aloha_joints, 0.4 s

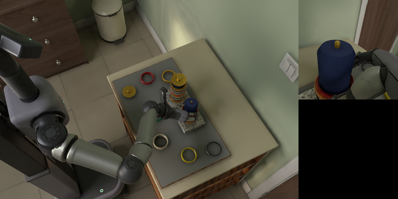R joints 80 49 78 105 18 70 -30, 603 -150 925, 59 31 -75, 53 -85 7, 72, tips 13 -3 105, 20 81 106, 6 82 105, -8 35 50. Torso joints 803. Base. Camera 272 -633 2117, 15 45 -88, 92 -39 -5
[1.390, 0.849, 1.365, 1.831, 0.318, 1.227, -0.517, 0.89, 0.013, -0.003, 0.105, 0.020, 0.081, 0.106, 0.006, 0.082, 0.105, -0.008, 0.035, 0.050, 0.803, 0.000, 0.000, 0.000]

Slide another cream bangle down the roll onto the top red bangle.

[1.344, 1.000, 1.319, 2.160, 0.231, 1.526, -0.329, 1.00, 0.013, -0.008, 0.105, 0.020, 0.086, 0.106, 0.006, 0.086, 0.105, -0.008, 0.034, 0.054, 0.802, 0.000, 0.000, 0.000]
